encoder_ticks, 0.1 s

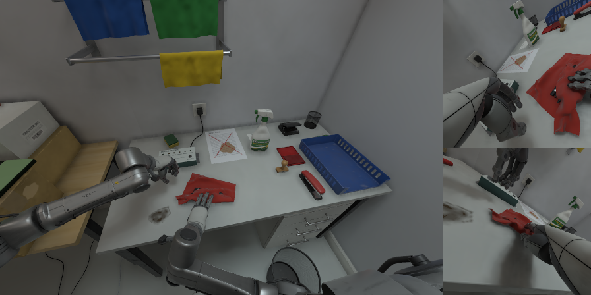R joints 4 0 -62 98 -45 -93 80, 440 20 709, 18 -7 -98, 91 -37 19, 39, tips 30 105 101, 29 155 104, 5 166 110, -19 157 105. L joints 43 48 -61 113 40 -57 35, 614 121 816, 0 0 -100, -77 63 0, 30, tips 15 -27 134, 25 -73 135, 7 -74 135, -11 -74 131. Torso joints 708. Base. Head -11 43. Camera 136 -15 1412, 72 -15 -68, -20 -98 0
2094,2047,1347,3165,1540,990,2953,39,30,105,101,29,155,104,5,166,110,-19,157,105,2536,2592,1357,3332,2502,1401,2441,30,15,-27,134,25,-73,135,7,-74,135,-11,-74,131,708,0,0,2048,1918,2536

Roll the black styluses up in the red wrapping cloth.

2100,2050,1356,3161,1547,998,2951,39,30,105,101,28,155,104,5,166,110,-20,156,106,2536,2592,1357,3332,2502,1401,2441,30,15,-27,134,25,-73,135,7,-74,135,-11,-74,131,708,0,0,2048,1917,2536
